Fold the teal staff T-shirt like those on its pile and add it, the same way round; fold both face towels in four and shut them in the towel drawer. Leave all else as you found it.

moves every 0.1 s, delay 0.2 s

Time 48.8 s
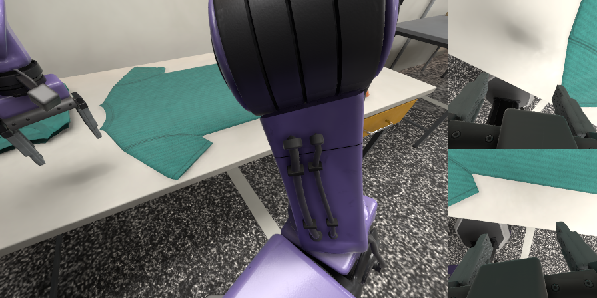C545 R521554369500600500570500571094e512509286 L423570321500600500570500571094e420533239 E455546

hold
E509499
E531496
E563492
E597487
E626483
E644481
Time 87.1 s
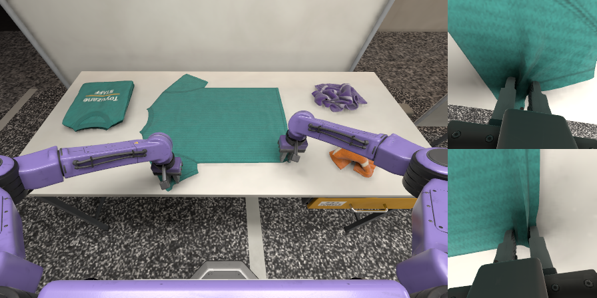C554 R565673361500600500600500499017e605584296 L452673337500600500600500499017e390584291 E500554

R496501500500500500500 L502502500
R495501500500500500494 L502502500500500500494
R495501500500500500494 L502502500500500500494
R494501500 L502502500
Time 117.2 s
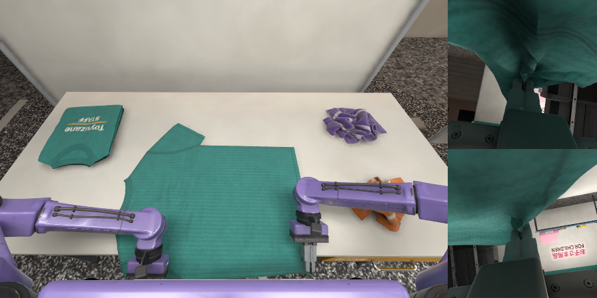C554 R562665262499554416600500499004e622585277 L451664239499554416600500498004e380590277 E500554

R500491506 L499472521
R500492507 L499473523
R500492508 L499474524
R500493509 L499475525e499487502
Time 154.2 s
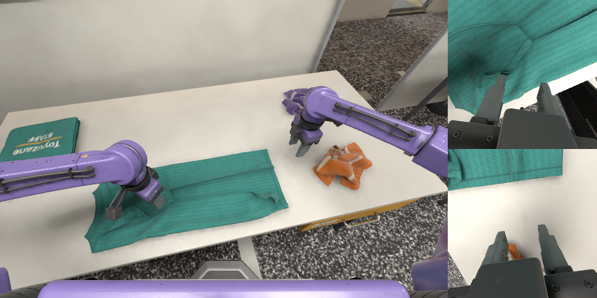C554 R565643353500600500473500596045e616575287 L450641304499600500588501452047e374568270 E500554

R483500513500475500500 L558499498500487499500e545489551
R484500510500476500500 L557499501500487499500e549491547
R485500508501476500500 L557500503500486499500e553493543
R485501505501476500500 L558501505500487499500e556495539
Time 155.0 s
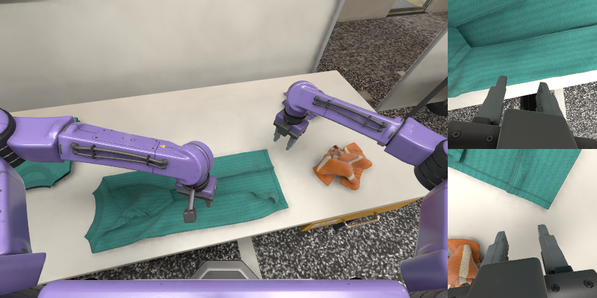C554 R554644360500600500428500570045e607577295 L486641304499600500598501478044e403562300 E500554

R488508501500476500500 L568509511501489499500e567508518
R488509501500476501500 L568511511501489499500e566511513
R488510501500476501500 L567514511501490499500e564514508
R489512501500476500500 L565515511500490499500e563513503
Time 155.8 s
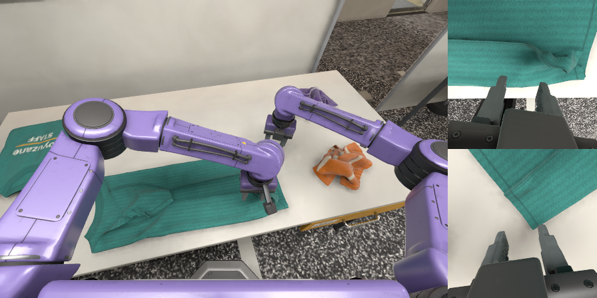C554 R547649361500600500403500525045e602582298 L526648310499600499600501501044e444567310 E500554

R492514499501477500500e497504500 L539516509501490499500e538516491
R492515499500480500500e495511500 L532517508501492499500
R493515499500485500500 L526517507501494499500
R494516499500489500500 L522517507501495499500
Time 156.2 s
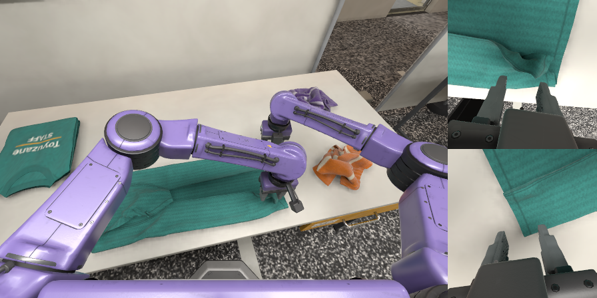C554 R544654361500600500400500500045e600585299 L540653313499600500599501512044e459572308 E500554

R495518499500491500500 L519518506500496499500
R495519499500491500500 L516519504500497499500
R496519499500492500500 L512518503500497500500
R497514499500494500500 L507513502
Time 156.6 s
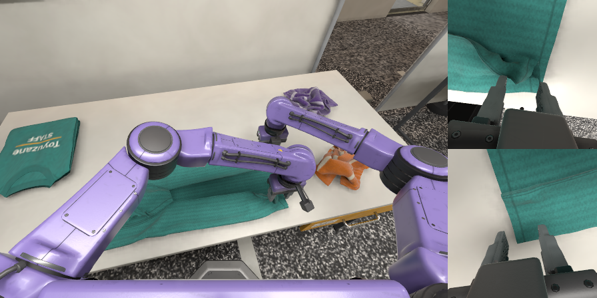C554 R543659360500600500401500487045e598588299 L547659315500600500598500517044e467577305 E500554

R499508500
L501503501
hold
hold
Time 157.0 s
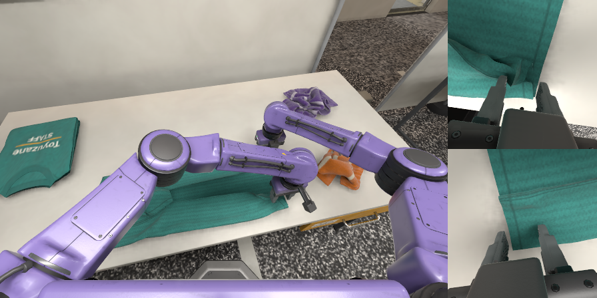C554 R542663360500600500402500481045e597590299 L549663315499600500598501520044e471580302 E500554

hold
R496504499500500500503 L496504495500500499504
R492507498500500500505 L492507491500500499507e491503504
R491510498e494507501 L490510489e490504505
R491510498 L491510491500500500500
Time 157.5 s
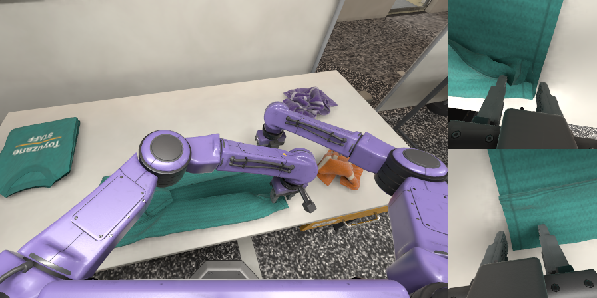C554 R542663360500600500402500481048e597590299 L549663315500600500598500520048e471580302 E500554

R495510499 L494511494
R498510500 L498510497
R500510500 L499510499
R500510500 L500509499
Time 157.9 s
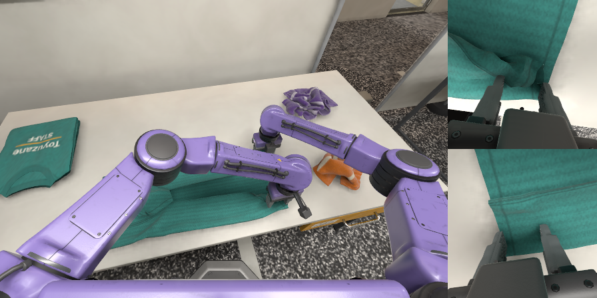C554 R539666360500600500402500481050e595592300 L547666312500600500598500519051e469581303 E500554

hold
L500504500
hold
hold
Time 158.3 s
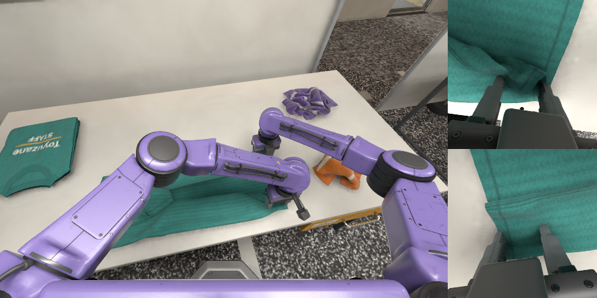C554 R539669360500600500402500481050e594593300 L547669312500600500598500520051e469582303 E500554

hold
R498503499500500500494 L498503500500500500494
R497503499500500500490 L497503499500500500490
R496503499 L496503499
R496502499500500501493 L496503499500500500493
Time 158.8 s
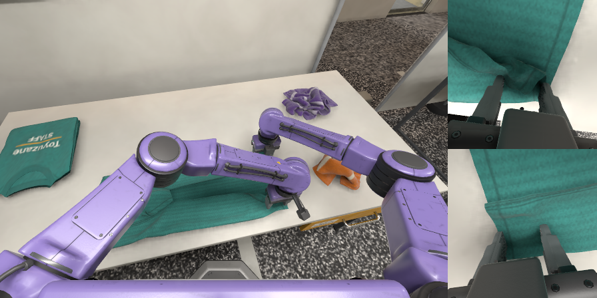C554 R539669360500600500402500481046e594593300 L547669312500600500598500520047e469582303 E500554

R496502499 L495503500
R496503499500500500495 L495503500499500500494
R496503499 L495503500
R496503500499500500494 L495503499499500500494
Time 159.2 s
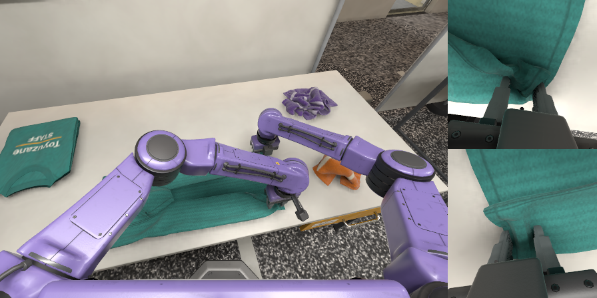C554 R538669360500600501402500481033e594593301 L546669312500600501598500520035e469581304 E500554

R496503500 L495503499
R496502500499500501494 L495503499500500500494
R496502499 L495503500
R496503499500500500495 L496503500500500500494
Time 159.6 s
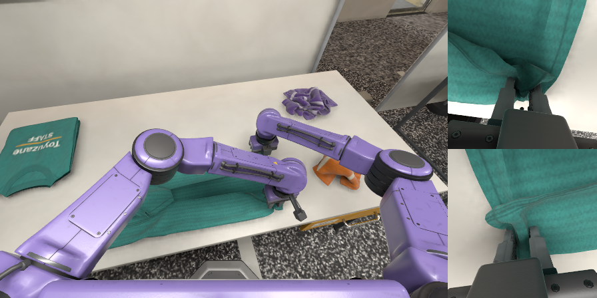C554 R537669360500600500402500481023e593593301 L544669312500600500598500520023e467581305 E500554

R495503499 L495503500
R495503499500499500493 L495503500499500500494e493504502
R494503499500499500493 L494503500499500500494
R495503499 L494503499
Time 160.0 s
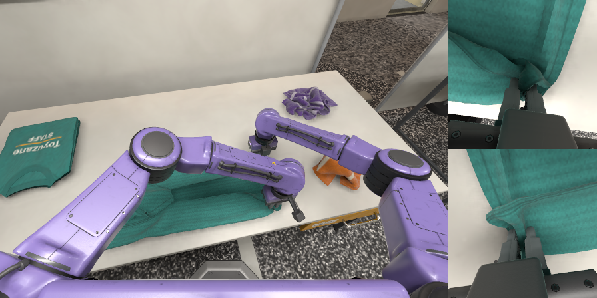C554 R536669359500600500402500481013e592593301 L543669311500600501598500520012e466580305 E500554

hold
hold
R498502500
hold
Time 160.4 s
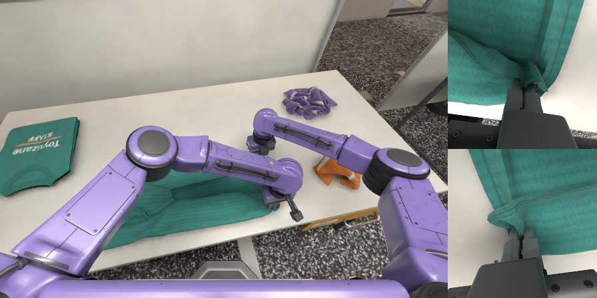C554 R534668359500600500402500480008e592593302 L542668311500600500598500520006e464580306 E500554

hold
hold
R500503500
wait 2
R497493499 L496494500
R494483499 L493484499
R489472498e499491503 L489474499500500500500
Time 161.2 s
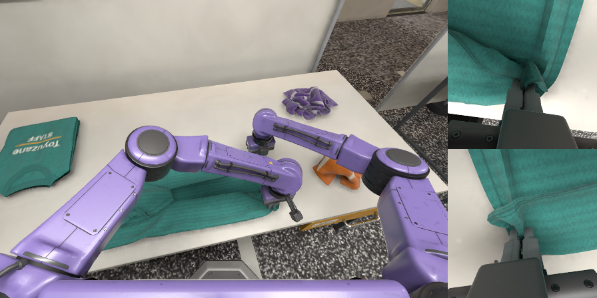C554 R534668359500600500402500480008e591593302 L541668311500600500598500520006e464580306 E500554

R487467498e499488503 L488469498e484479506
R489474497 L490475497
L494485498
hold
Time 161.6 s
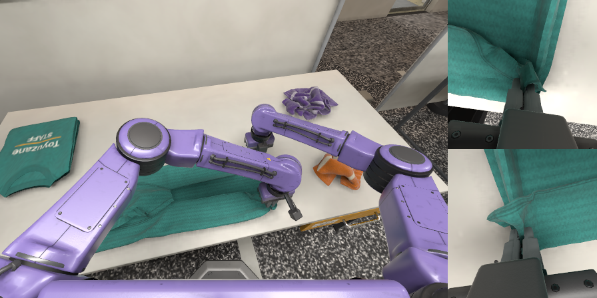C554 R531662358500600500402500480008e591590302 L539662310500600500598500520006e461576307 E500554

hold
hold
hold
hold
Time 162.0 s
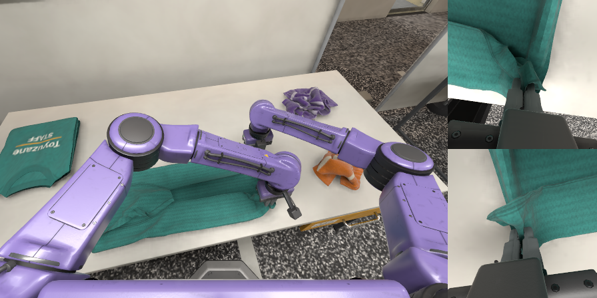C554 R530659358500600500402500480008e591589302 L537659310500600500598500520006e459574307 E500554

hold
R500500500
hold
hold
hold
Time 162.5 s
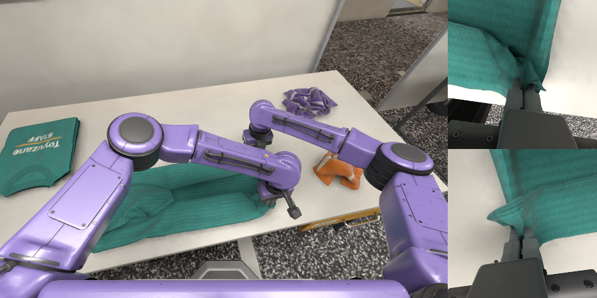C554 R530659358500600500402500480008e591589302 L537659310500600500598500520006e459574308 E500554

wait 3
R491487498 L491487498
R482474496 L483475496
R475462495 L476464495e474473505
R473459495 L474461494e471473504
R473459495 L474461494e470476503
R474461495 L474462495
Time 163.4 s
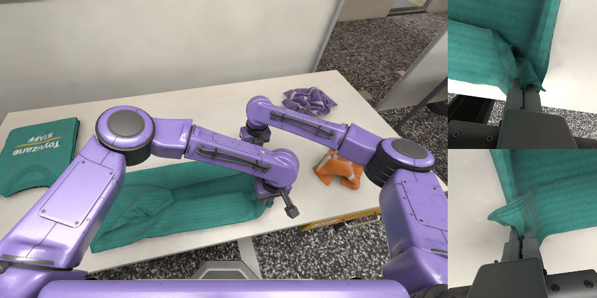C554 R526653357500600500402500480008e589586304 L533654309500600500598500520006e455569308 E500554

R474462494e485483507 L475463495
R473463494 L473464495
R471464494 L472465494
R471465494 L471467494e470478495
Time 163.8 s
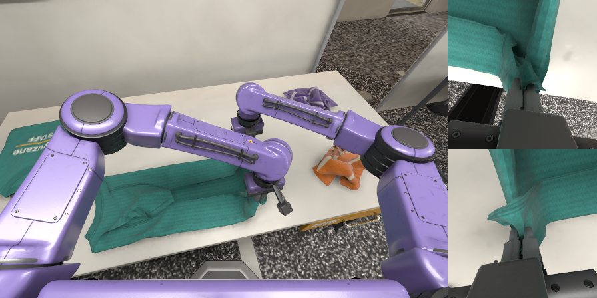C554 R518641356500600500402500480008e586580306 L526642308501600500598499520006e445561309 E500554

R470467494 L471468494e469481494
R469468493 L470469494
R468469494 L469470493
R467469493 L468471493
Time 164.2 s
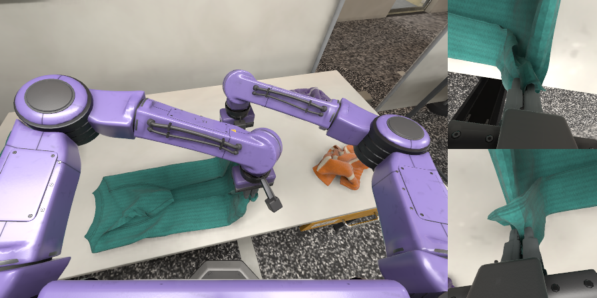C554 R509630354500600500402500480008e580574308 L517631306501600500598499520006e436554308 E500554

R466470493 L467471493e466484488
R465471492 L466472493e465486486
R464472492 L465473493e463488485
R462473492 L464474492e463488482
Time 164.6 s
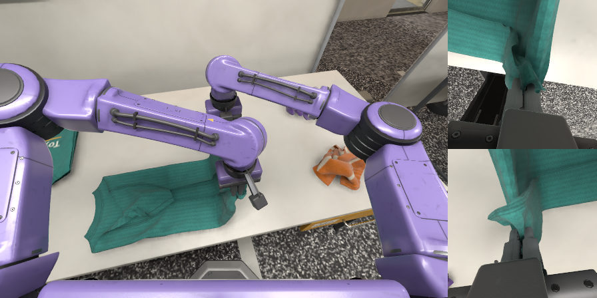C554 R499620352500600500402500480008e572568310 L507622304501600500598499520006e425548305 E500554

R461473492 L463475492e461489480
R459475492 L461476492e460491478
R458475491 L459476491e459493475
R456476491 L458477491e458495472
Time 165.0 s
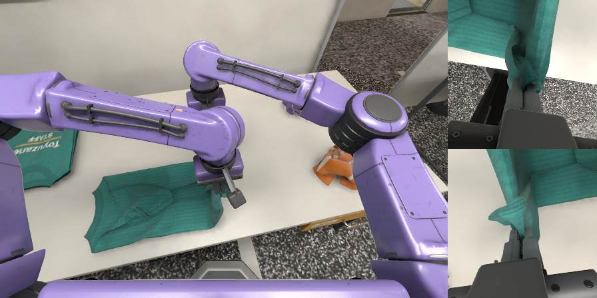C554 R488612349500600500402500480008e561563310 L497613302501600500598499520006e413544299 E500554

R454477490 L456478491e457498469
R455479490 L457479491e458501468
R466485492 L467485494
hold
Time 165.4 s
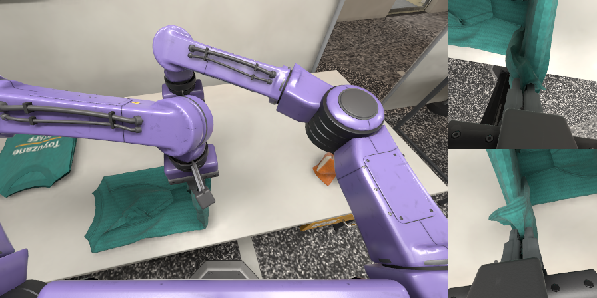C554 R474604347500600500402500480008e548559308 L484606299501600500598499520006e400542291 E500554

R493496499 L492497499
hold
hold
hold
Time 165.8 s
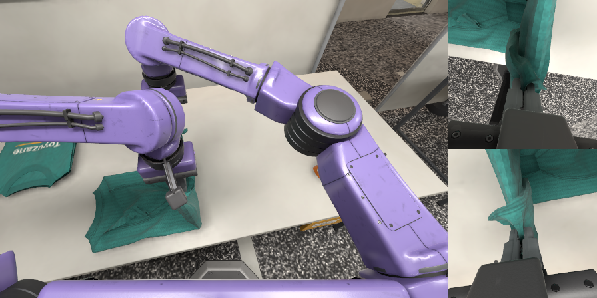C554 R466600345501600500402501480008e539557305 L476603298501600500598499520006e393543285 E500554

hold
hold
hold
R501500500
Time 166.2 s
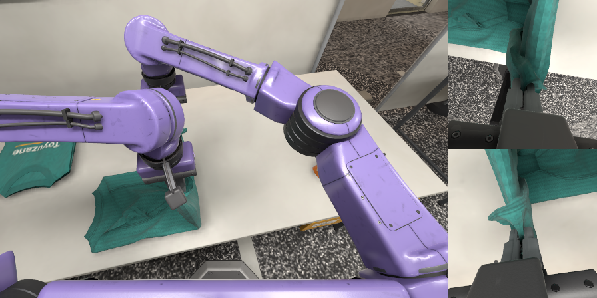C554 R466600345500600500402500480008e539557305 L475603297500600500598500520006e392543285 E500554

L500499500
hold
hold
hold
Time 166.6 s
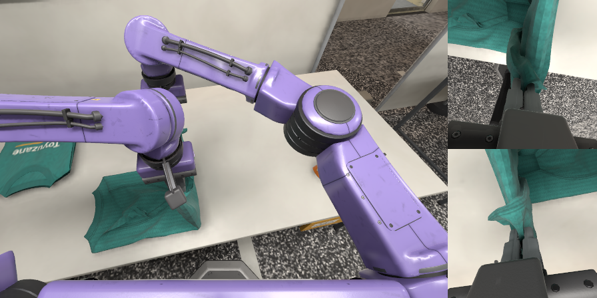C554 R466600345500600500402500480008e539557305 L475602297500600500598500520006e392543285 E500554

hold
hold
hold
hold
